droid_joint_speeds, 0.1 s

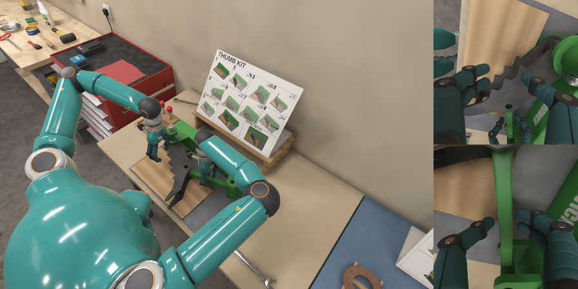R joints 104 36 -85 95 95 -80 59, 442 -8 56, 2 -3 -100, 93 36 1, 32, tips 0 -26 146, 12 24 147, -12 24 147. L joints 106 73 -83 125 -76 82 88, 368 182 132, 0 1 -100, 97 25 0, 45, tips 0 32 145, 12 -31 147, -12 -31 147. Torso joints 473. Base. Camera 60 -404 900, 48 44 -75, 68 -73 0

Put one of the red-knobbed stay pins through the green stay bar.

[0.00, 0.00, 0.00, 0.00, 0.00, 0.00, 0.00, 0.71, 0.000, 0.000, 0.000, 0.000, 0.000, 0.000, 0.000, 0.000, 0.000, 0.00, 0.00, 0.00, 0.00, 0.00, 0.00, 0.00, 0.64, 0.000, 0.000, 0.000, 0.000, 0.000, 0.000, 0.000, 0.000, 0.000, 0.000, 0.000, 0.000, 0.00]
